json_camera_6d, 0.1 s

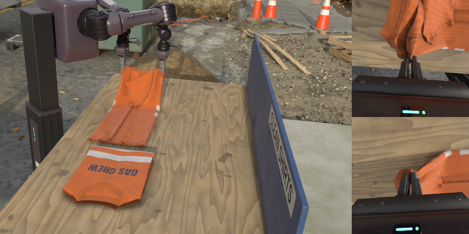R -73 -257 2133, -6 90 43, -12 42 -90, 4. L -295 -279 2153, -6 90 43, -12 42 -90, 4. Base. Camera 867, 5 -90 -43
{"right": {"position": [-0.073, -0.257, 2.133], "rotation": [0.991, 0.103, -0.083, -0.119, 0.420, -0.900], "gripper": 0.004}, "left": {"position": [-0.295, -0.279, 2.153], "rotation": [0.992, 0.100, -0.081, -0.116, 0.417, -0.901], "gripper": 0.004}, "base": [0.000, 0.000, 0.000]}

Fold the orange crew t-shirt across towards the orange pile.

{"right": {"position": [-0.073, -0.257, 2.135], "rotation": [0.991, 0.103, -0.083, -0.119, 0.420, -0.900], "gripper": 0.000}, "left": {"position": [-0.295, -0.279, 2.156], "rotation": [0.992, 0.100, -0.081, -0.116, 0.416, -0.902], "gripper": 0.006}, "base": [-0.006, -0.005, 0.000]}
